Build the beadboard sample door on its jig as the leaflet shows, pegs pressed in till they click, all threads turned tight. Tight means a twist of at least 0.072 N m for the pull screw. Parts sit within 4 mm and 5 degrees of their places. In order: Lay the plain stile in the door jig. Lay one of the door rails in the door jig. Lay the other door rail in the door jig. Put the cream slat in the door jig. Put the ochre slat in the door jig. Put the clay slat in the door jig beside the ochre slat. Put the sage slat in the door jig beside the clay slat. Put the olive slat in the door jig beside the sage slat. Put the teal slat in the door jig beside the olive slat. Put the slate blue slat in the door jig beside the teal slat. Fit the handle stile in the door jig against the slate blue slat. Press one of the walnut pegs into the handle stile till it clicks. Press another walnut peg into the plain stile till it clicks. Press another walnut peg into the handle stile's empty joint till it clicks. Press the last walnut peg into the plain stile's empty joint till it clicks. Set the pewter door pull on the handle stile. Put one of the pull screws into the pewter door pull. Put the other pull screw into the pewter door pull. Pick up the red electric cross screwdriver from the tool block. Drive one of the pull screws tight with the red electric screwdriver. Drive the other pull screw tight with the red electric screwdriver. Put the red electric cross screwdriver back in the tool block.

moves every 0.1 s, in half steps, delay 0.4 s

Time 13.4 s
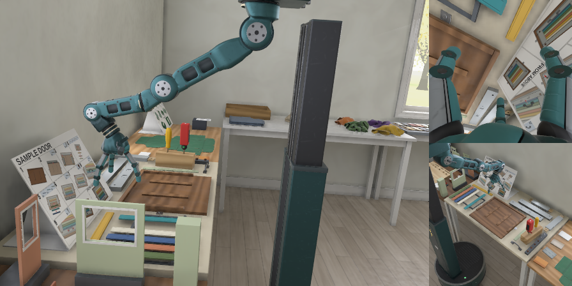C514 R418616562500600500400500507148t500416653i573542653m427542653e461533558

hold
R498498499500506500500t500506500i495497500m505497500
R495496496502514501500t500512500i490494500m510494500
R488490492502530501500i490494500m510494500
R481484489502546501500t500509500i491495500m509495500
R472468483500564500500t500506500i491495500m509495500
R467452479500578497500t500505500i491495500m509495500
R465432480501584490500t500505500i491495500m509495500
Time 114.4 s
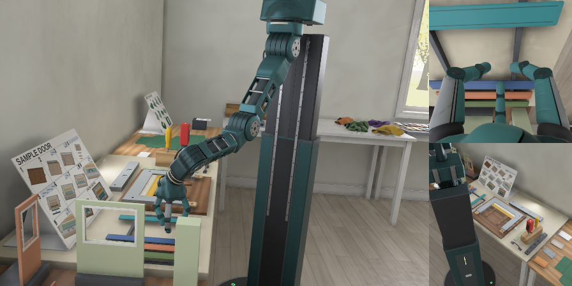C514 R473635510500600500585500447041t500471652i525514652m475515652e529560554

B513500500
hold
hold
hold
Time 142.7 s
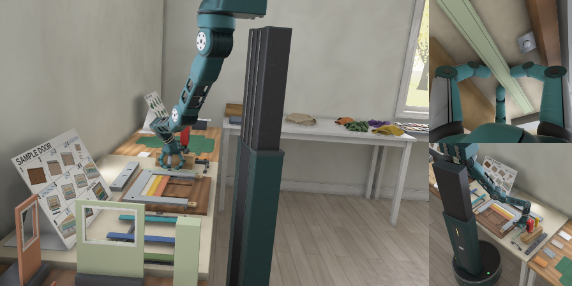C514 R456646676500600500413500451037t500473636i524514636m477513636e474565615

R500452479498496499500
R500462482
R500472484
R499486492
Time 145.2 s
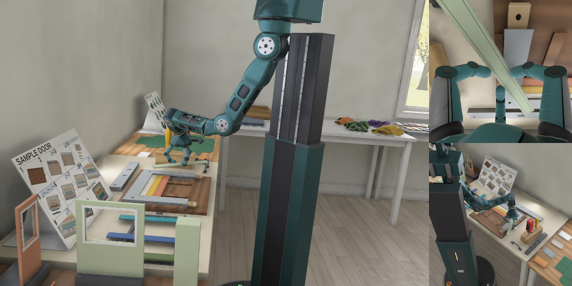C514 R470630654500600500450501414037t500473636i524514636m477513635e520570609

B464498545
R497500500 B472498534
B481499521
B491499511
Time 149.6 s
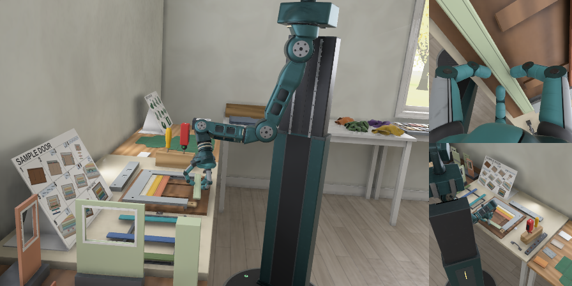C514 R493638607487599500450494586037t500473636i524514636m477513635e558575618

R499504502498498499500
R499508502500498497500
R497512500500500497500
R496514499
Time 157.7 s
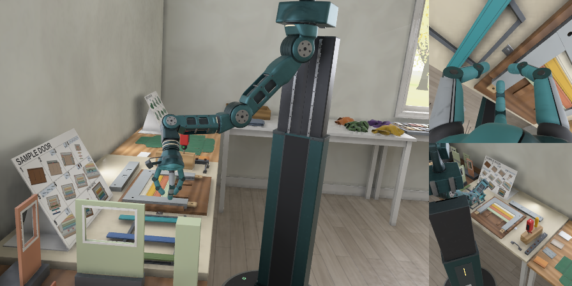C514 R466626554499600499477500597039t500469652i522513651m478513651e524558591

B548500496
B536500497
B523500498
hold
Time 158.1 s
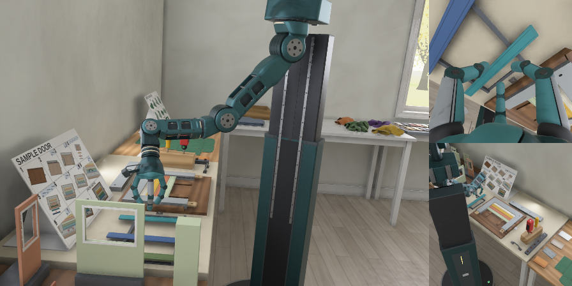C514 R452627532499600500478500597046t500469653i527516653m473515653e511558570

hold
hold
hold
hold
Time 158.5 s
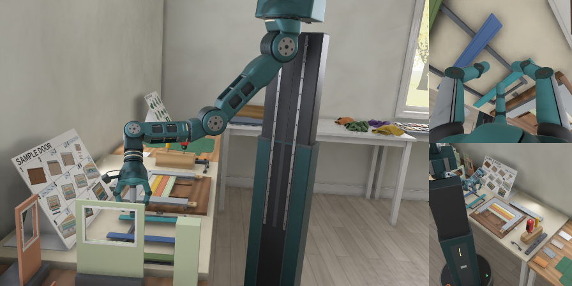C514 R442627519500600500479500598046t500469653i527516653m473516653e502558557

hold
hold
hold
hold
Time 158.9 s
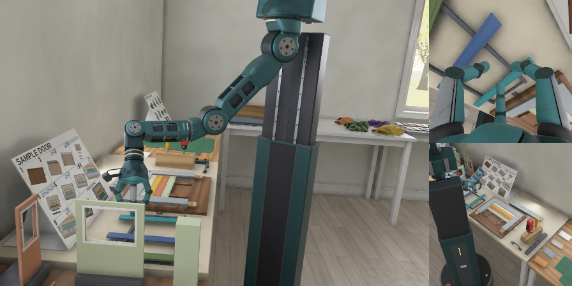C514 R443626521499600500479500598046t500469653i527516653m473516653e502558557

R507500492500502500500
R514504478500504500500
R524510457500508500500
R533514441500512500500
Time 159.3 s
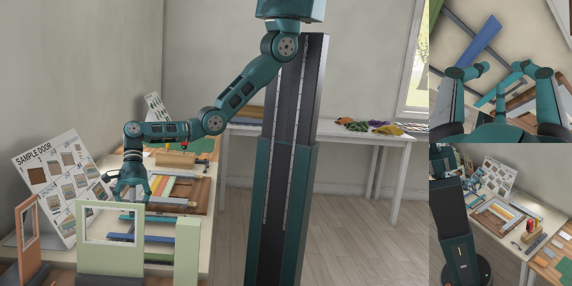C514 R443627520499600500479500598046t500469653i527516653m473516653e502558556

R542518422498516499500
R548520409498518499500
R550522400500518500500
R547522400500518500500
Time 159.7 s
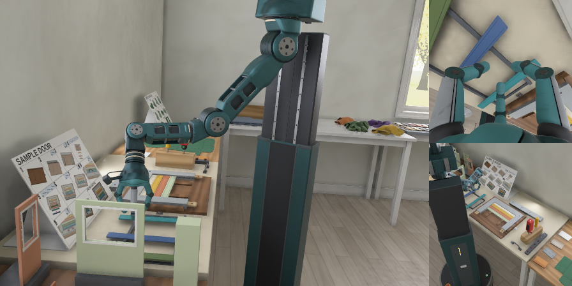C514 R445627516499600500482500598046t500469653i527516653m473516653e504559555

R539518410499516502500
R529514427499512502500
R519510448499508502500
R513504467
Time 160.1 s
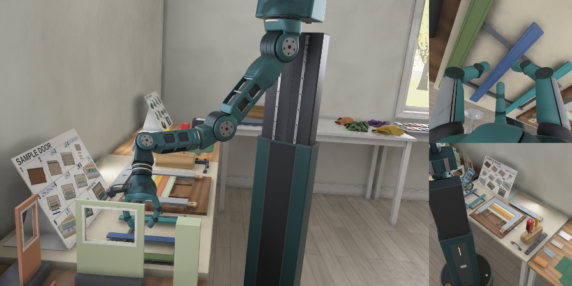C514 R454632498500600500494500600046t500469653i527516653m473516653e509561547

R506502484500502500500
hold
hold
hold
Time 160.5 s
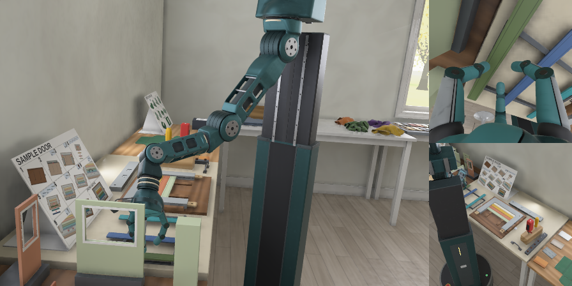C514 R461635482500600500503500600046t500469653i527516653m473516653e511558539

R502504501
R500510500
R500518500
R499520502498500499500
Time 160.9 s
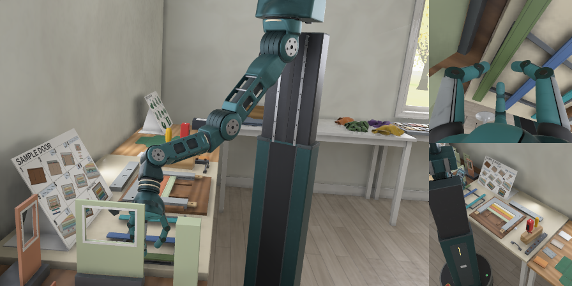C514 R461635480500600500504500600046t500469653i527516653m473516653e511557537

R499520504
R499514504
R501510508
R501508511
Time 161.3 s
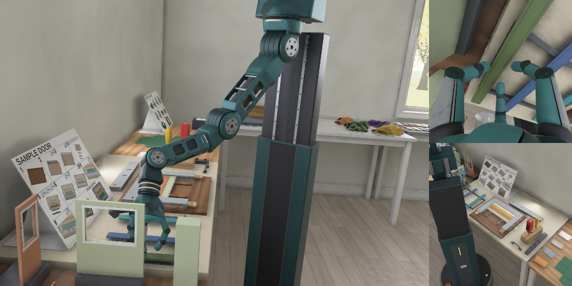C514 R462638480500600500504500600046t500469653i527516653m473516653e510556536

R502506510
R500502506
hold
hold
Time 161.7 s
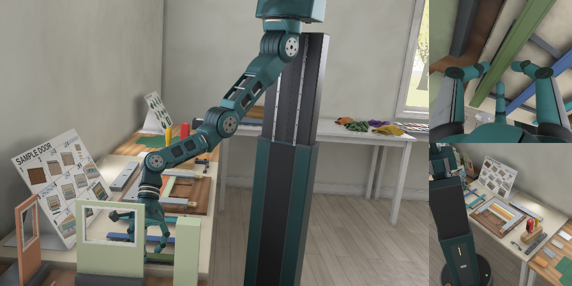C514 R461640481500600499504501600046t500469653i527516653m473516653e509555536

Rt500503500i497498500m503498500
Rt500505500i495497500m505497500
Rt500505500
Rt500501500i495497500m506497500
Rt500502499i499499499m502499499
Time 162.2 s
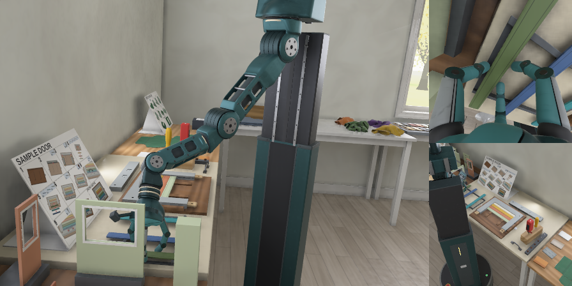C514 R461641482500600499504501600046t500469653i527516653m473516653e509556537

Rt500506498i495497498m506497498
Ri496498498m504498498
hold
hold
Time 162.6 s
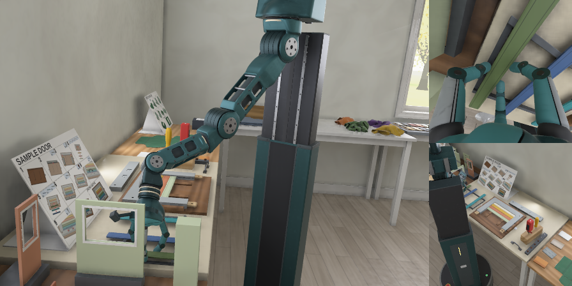C514 R461641482500600499504501600039t500470653i523513653m477513653e509556537

R500496500
R502492501
R502484504500502500500
R502478513500504500500
R508474533500512500500t500505498i498497499m503497498
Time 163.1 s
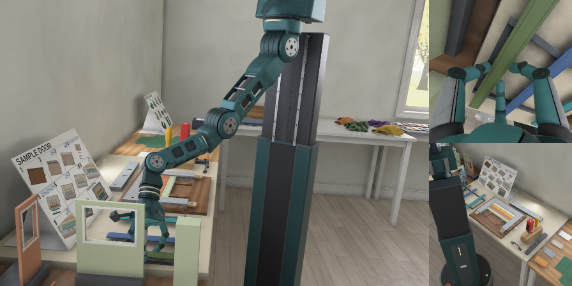C514 R461641482500600499504501600037t500471653i523513652m478513653e509556537

R515476559500520500500i498497499m502497498
R521482588500530500500i498497499m502497499
R526488607500538500500i498497499m502497499
R529492621501542498500i498497499m502497500
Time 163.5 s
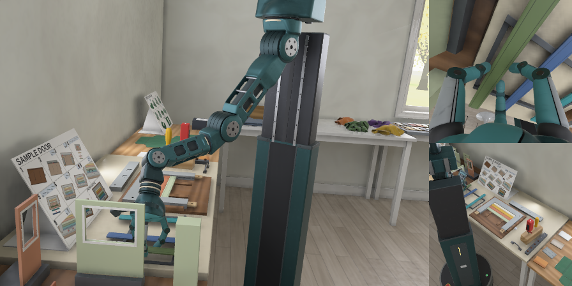C514 R462637484500600499506501600037t500471653i523513652m478513653e512559539

R531494626503544500500i498497499m502497499
R530496627503546500500i498497499m502497499
R530496627502546501500i498497499m502497499
R530496630500546500500i498496499m501497499
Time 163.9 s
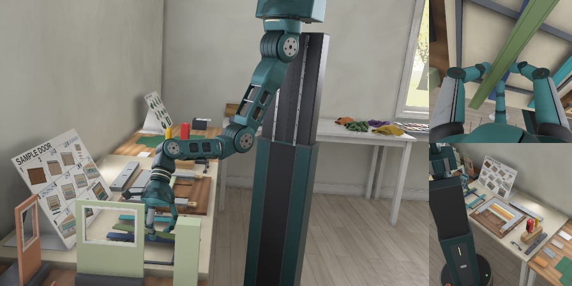C514 R467634502500600499529501596037t500471653i523513652m478513652e525571553

R531496628501546498500i498497499m501497499
R530498627501546498500i498497499m501497499
R530498627502544501500i498497499m501497499
R528498629502544501500i498497499m501497499
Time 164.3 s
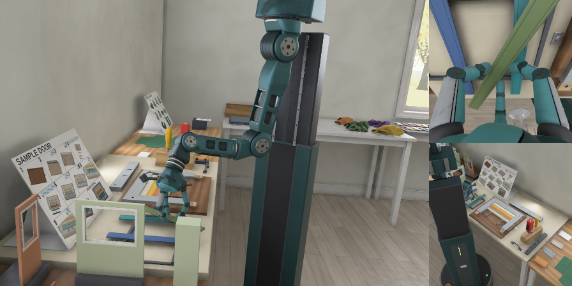C514 R473633529500600499558501582037t500471653i523513652m478513652e543578567

R528500629503546500500i498497499m501497499
R528502629501546498500i498497499m501497499
R530504630500546500500i498497499m501497499
R530506630502546501500i498497499m501497499
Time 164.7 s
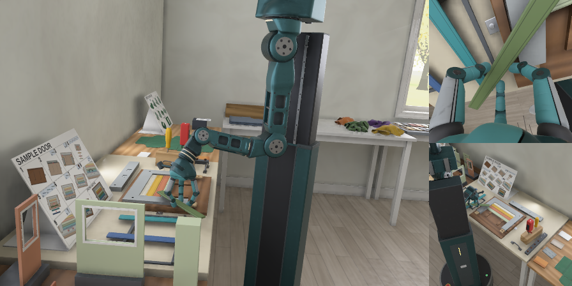C514 R480632555500600498581501559037t500471653i522513652m478513652e559579573

R528510626502544501500i498497499m501497499
R526514613503540500500i498497499m501497499
R522516596504534501500i498497499m501497500
R515514571504526501500i498497499m501497500
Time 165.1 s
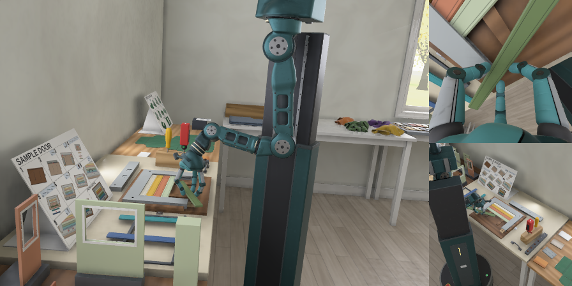C514 R487632581499600497596501529037t500471653i522513652m478513652e567578570

R509510548503516500500i498497499m502497500
R503504524503508500500i498497499m502497499
Ri498497499m502497499
Ri498497499m501497499
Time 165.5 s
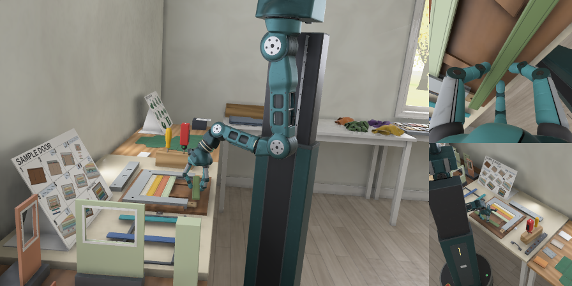C514 R493635603498600498600502502037t500471653i522513652m478513652e566578566

R500500500i498497499m501497499
R500502500i498497499m501497499
R498504499i498497499m501497499
R497506497i498497499m501497499
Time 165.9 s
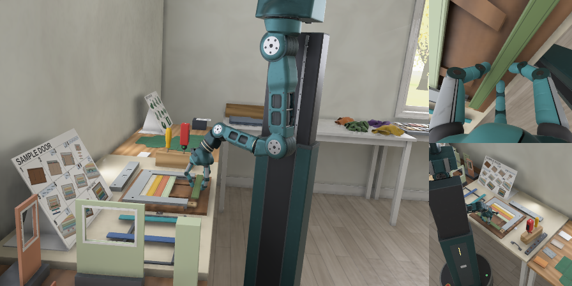C514 R494635607498600500600502497037t500471653i522513652m478513653e564578566

R497512497i498497499m501497499
R496516499t500506498i498497499m501497499
R494514500i498497499m501497499
R494510500i498497499m501497499
R493506499i498497499m501497499
